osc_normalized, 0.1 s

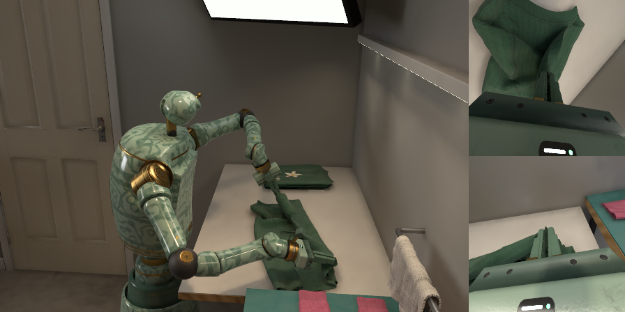R 696 -264 899, 95 17 -26, 17 -98 1, 7. L 496 181 934, 44 8 -89, 85 28 45, 3. Base. Camera 575 -1563 1708, -14 93 -33, 99 14 -1

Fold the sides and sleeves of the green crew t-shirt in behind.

[0.000, 0.000, 0.000, 0.000, 0.000, 0.000, 0.93, -0.018, -0.007, -0.025, -0.015, 0.015, 0.000, 1.00, 0.000, 0.000, 0.000]
